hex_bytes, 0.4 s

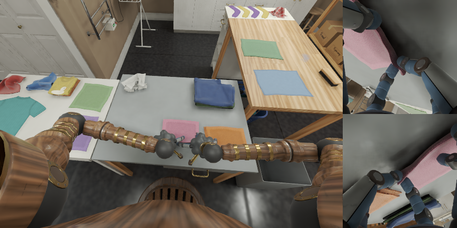R 159 840 316, -5 87 50, -9 -50 86, 1, tips 0 -6 178, 117 0 176, 0 14 179, -117 0 176. L -43 839 332, -5 87 50, 9 50 -86, 1, tips 0 6 179, 118 0 176, 1 -15 180, -117 0 176. Base. Head 5 58. Camera 1672, 0 85 53, 100 0 0

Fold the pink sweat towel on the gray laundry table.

7E08097E3800800800ABC8005808B291D800745800ACE92B6F78007527DE7EC7ED800800800B85800A6D8B890D8007457FF5599306F4800749800800800800800
